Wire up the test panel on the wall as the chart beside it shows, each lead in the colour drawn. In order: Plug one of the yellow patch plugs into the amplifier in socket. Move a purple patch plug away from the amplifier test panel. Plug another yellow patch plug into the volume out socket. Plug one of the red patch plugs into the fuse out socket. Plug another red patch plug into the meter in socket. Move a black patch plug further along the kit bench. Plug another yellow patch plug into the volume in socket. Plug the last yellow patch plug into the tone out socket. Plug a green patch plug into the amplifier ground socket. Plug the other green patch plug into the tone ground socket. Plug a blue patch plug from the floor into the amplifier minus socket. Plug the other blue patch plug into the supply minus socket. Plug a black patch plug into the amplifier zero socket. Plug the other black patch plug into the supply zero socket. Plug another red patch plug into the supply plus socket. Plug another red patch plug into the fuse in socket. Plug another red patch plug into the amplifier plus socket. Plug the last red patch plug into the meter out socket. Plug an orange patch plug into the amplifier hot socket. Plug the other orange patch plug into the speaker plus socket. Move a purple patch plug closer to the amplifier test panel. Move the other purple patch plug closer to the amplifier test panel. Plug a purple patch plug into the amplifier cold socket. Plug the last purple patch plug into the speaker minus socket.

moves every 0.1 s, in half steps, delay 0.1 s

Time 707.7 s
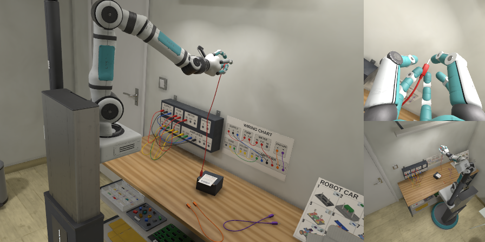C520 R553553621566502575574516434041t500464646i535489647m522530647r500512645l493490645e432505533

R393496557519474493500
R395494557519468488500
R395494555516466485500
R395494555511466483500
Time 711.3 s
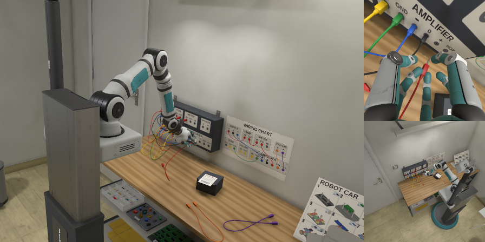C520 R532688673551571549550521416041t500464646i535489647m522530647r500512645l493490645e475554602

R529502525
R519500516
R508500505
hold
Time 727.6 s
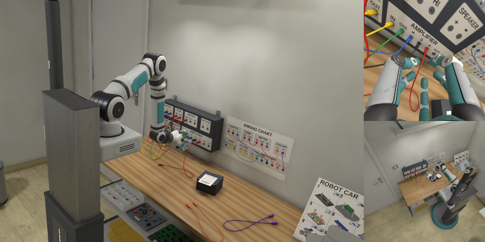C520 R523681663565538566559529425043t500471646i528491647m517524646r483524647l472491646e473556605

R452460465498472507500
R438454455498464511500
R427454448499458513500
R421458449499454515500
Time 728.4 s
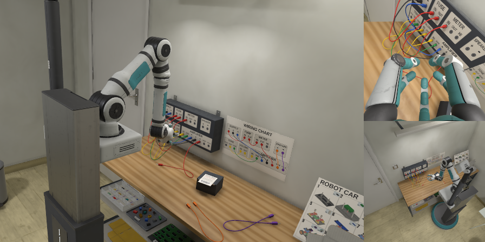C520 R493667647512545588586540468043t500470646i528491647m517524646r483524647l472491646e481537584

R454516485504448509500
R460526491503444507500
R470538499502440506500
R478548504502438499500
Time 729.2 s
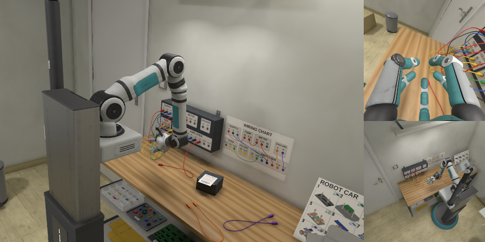C520 R479685647439545565579542545043t500470646i528491647m517524646r483524647l472491646e496560588

R501570525500444478500
R505570526498446477500
R509572529497448475500
R509572529499452475500
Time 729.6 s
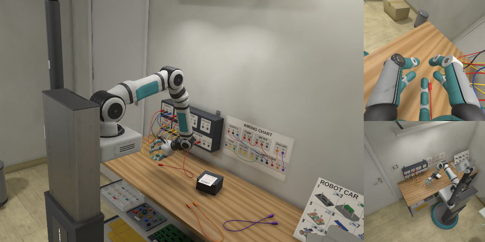C520 R479701652425556535558531575043t500470646i528491647m517524646r483524647l472491646e494577598

R509566524500460477500
R508556521501470480500
R507542512501482487500
R504526505499490492500
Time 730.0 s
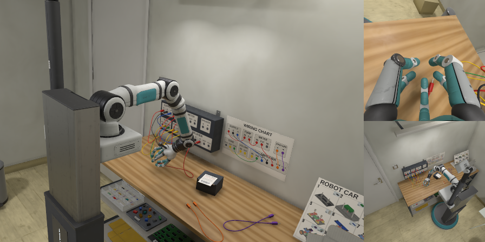C520 R481716657428568514539523589043t500470646i528491647m517524646r483524647l472491646e490590603

R503510501
R499502498
R499498498502500499500
hold
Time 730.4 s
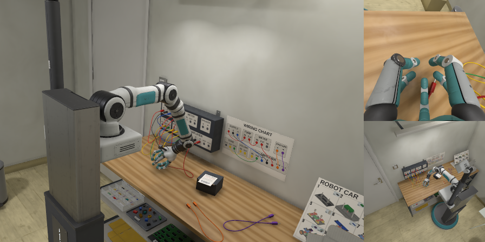C520 R481719657429570512537523590043t500470646i528491647m517524646r483524647l472491646e489592604

hold
R503500507
R509502518
R513504529
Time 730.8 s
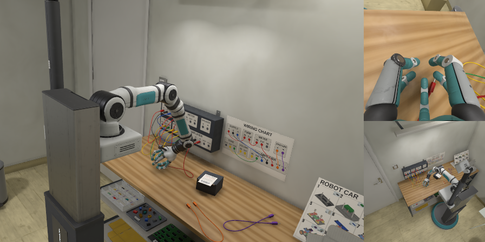C520 R482719659429570512537522590043t500470646i528491647m517524646r483524647l472491646e489594604

R519506538
R520506542500502500500
R519504538
R513504529
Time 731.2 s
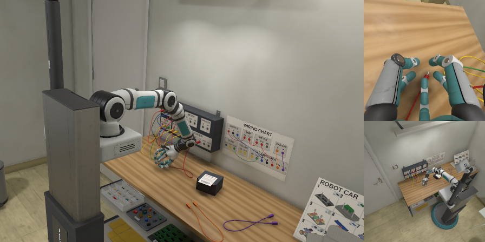C520 R486721668429570512537523590043t500470646i528491647m517524646r483524647l472491646e487604604

R510502520
hold
hold
hold
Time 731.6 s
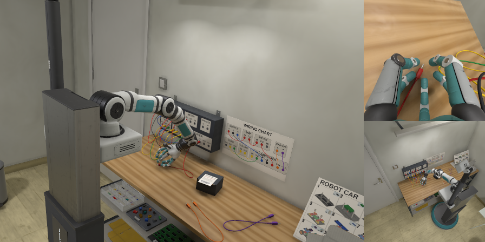C520 R487721672429570512537523590043t500470646i528491647m517524646r483524647l472491646e487608604

hold
R499498498
R499500498
R499506498
R501512497
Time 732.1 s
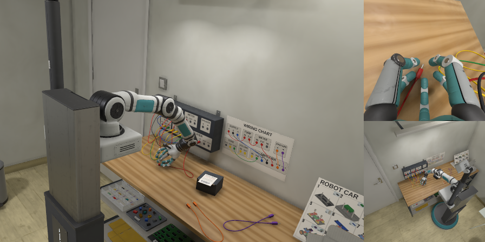C520 R487722672429570512538522590043t500470646i528491647m517524646r483524647l472491646e487609604

R501514497
R499512496
R499506496
hold
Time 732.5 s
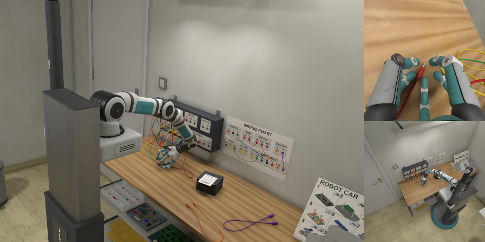C520 R488724672429570512538522590041t500470646i528491647m517524646r485523646l474491646e486613603

Rr497502501l497501501
Rr496502501l496501502
Rr495502501l495501502
Rt500493501i507497500m504506501r505491501l510505501
Rr505490501l510506501
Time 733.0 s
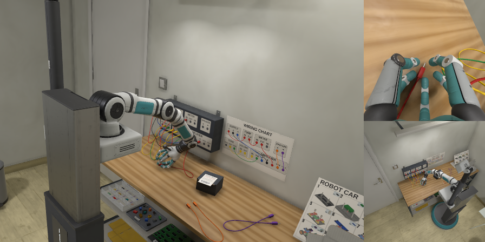C520 R488724672430570512538522590042t500469646i529491647m518525647r486522646l476491646e486613603

Rt500494500i506498500m504505500l509507500
Rr503494500l510507500
Rr501494499l509507499
Rl509508499
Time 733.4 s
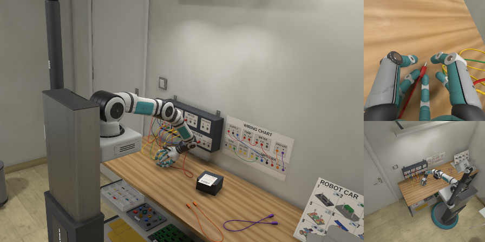C520 R487725672429570512538522590046t500463647i535489647m521529647r491517648l485494649e486613603

Rl509508498
hold
hold
hold
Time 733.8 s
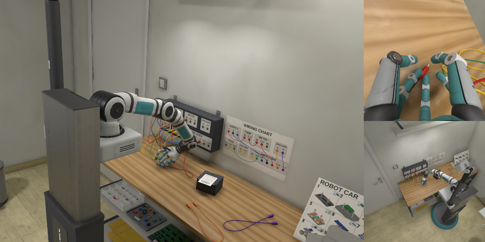C520 R487725672429570512538522590046t500463646i535489647m522530647r492518649l489495650e486613603

hold
hold
Rr508482491l508504494
Rr508481490
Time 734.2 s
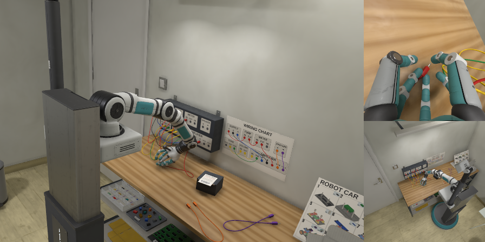C520 R487725672429570512538522590046t500463646i535489647m522530647r493518648l491494650e486613603

Rr507482491l506505495
Rr500488496l501510498
Rr497491498l501512498
Rl503512497
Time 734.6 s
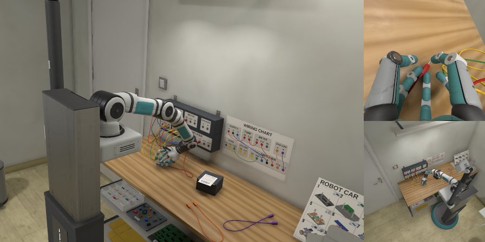C520 R487725672429570512538522590042t500463646i535489647m522530647r498513646l492491648e486613603

Rr497491497l505511496
hold
hold
R499484496
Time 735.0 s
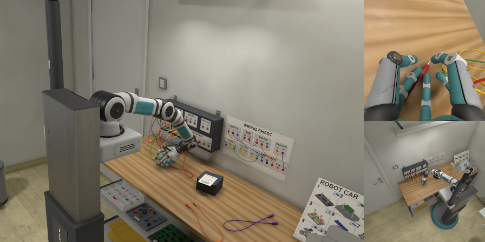C520 R487725672429570512538522590042t500463646i535489647m522530647r497514647l491491648e486613603

R497472493
R491466482
R484466470
R479468457501502502500
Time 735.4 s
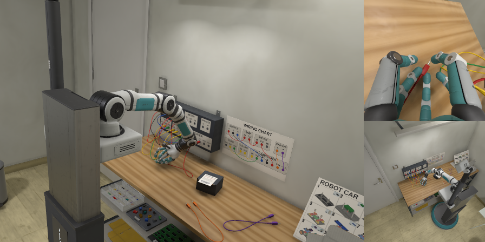C520 R486719669429570512538522590042t500463646i535489647m522530647r497514647l491492648e488601605

R474474448501506504500
R473470452505516507500
R477464462505526509500
R487458471506536511500
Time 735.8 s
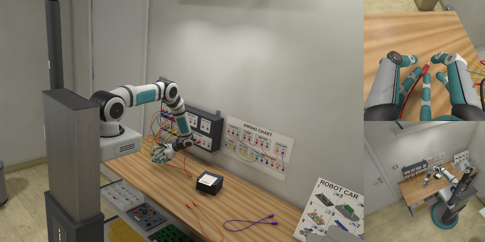C520 R480712659429566523548521585042t500463646i535489647m522530647r497514647l491492648e490584602

R496458482504540511500
R498468490504532509500
R500478494504522505500
R500488496501510504500
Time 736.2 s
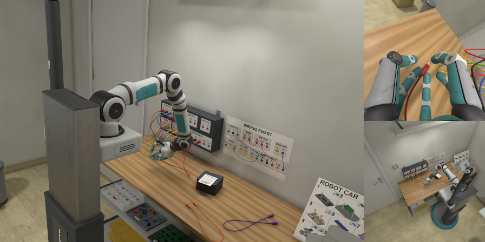C520 R480705657433561543566522572042t500463646i535489647m522530647r497514647l491492648e492575598

hold
R501500497500500500500
R499498498
hold
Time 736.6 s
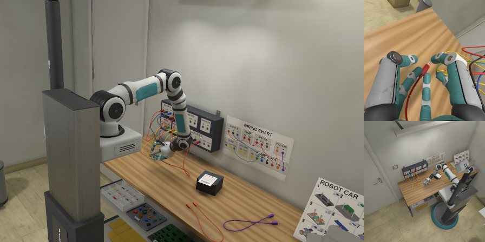C520 R480705657433560543567523571042t500463646i535489647m522530647r497514647l491492648e493575598

hold
hold
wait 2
Rr506481488l510509492
Rr507479486l511510491
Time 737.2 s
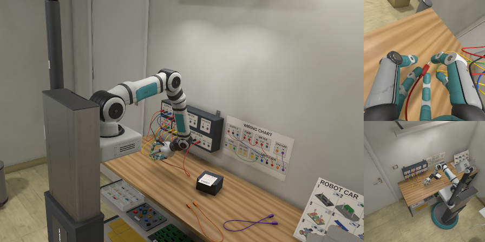C520 R480705657433560543567523571042t500463646i535489647m522530647r498513646l492491648e493575598

Rr505480488l509510492
Rr500484492l504513496
Rr497486494l502514497
hold
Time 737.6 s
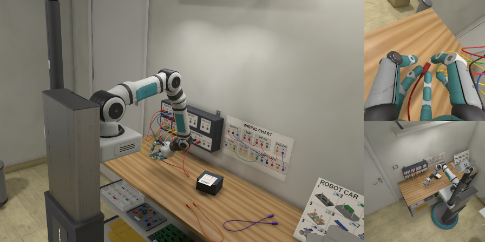C520 R480705657433560543567523571040t500463646i535489647m522530647r503510643l495489646e493575598

Rl505514495
hold
hold
hold
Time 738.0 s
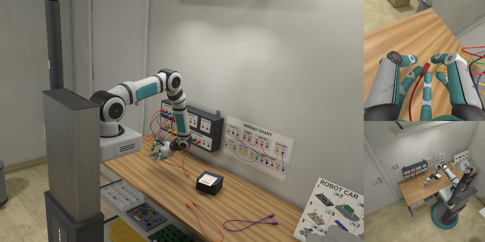C520 R480705657433560543567523571040t500463646i535489647m522530647r503511643l495489646e493575598

R499486498503512501500
R500474500503524503500
R500460500503536501500
R501448502502544499500
